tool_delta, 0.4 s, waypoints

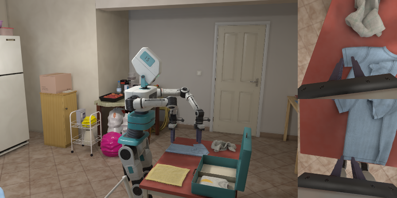R 216 853 2241, 0 100 0, -34 0 -94, 30. L 446 852 2225, 0 100 0, 23 0 -97, 32. Base. Camera 895, 0 21 98, 100 0 0

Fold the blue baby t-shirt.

R499499526500501500500 L500500527500500501500 B500500500
